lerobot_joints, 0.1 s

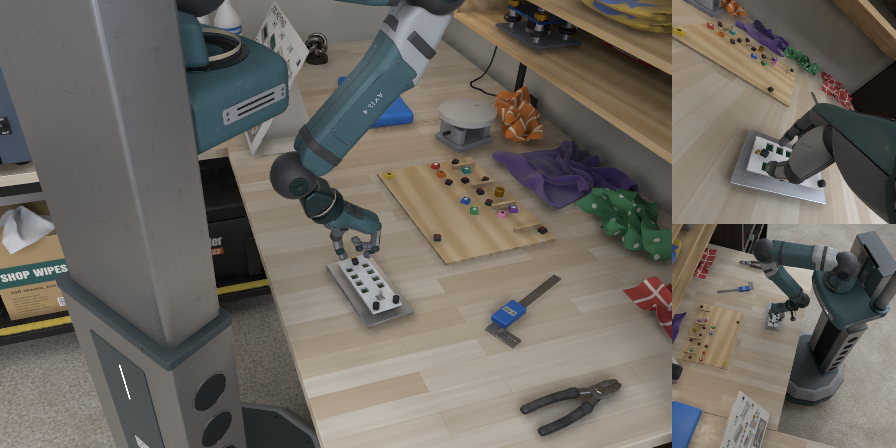R joints 35 89 134 -81 12, 274 -122 62, 9 9 -99, 72 -69 0, 17, tips 16 24 124, 15 69 125, 6 43 75. Torso joints 860. Base. Camera -430 -616 761, 64 49 -59, 62 -79 2
{"j1.pos": 34.6, "j2.pos": 89.0, "j3.pos": 133.8, "j4.pos": -80.5, "j5.pos": 11.7, "grip.pos": 17, "thumb_x.pos": 15.7, "thumb_y.pos": 24.4, "thumb_z.pos": 124.2, "index_x.pos": 15.3, "index_y.pos": 68.9, "index_z.pos": 125.3, "middle_x.pos": 6.4, "middle_y.pos": 43.4, "middle_z.pos": 74.5, "t1.pos": 860.1, "forward.pos": 0.0, "left.pos": 0.0, "turn_left.pos": 0.0}

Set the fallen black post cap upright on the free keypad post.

{"j1.pos": 34.0, "j2.pos": 89.6, "j3.pos": 132.9, "j4.pos": -80.3, "j5.pos": 13.6, "grip.pos": 17, "thumb_x.pos": 15.7, "thumb_y.pos": 24.1, "thumb_z.pos": 124.2, "index_x.pos": 15.3, "index_y.pos": 68.6, "index_z.pos": 125.3, "middle_x.pos": 6.4, "middle_y.pos": 43.5, "middle_z.pos": 74.6, "t1.pos": 860.0, "forward.pos": 0.0, "left.pos": 0.0, "turn_left.pos": 0.0}
